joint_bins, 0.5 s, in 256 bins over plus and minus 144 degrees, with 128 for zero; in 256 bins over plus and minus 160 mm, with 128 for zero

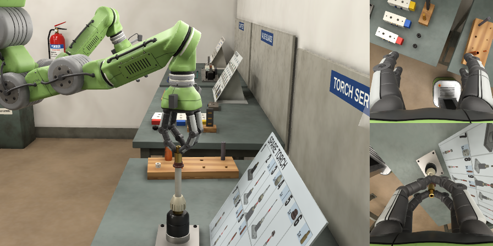R joints 36 14 81 20 117 150 126, 480 -496 1034, 0 -2 -100, 71 -70 1, 0, tips 18 -4 145, 18 6 145, -18 10 145, -18 -11 145. L joints 13 -21 90 67 61 -141 135, 534 275 1096, 46 0 -89, 0 -100 0, 126, tips 18 74 147, 18 -74 147, -18 -74 147, -18 74 147. Torso joints 721. Base. Camera 177 -1447 1363, 30 92 -26, 95 -31 1

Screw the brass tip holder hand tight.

128 129 126 129 127 130 135 0 128 128 128 128 128 128 128 128 128 128 128 128 128 128 128 128 128 128 128 255 128 128 128 128 128 128 128 128 128 128 128 128 128 128 128 128
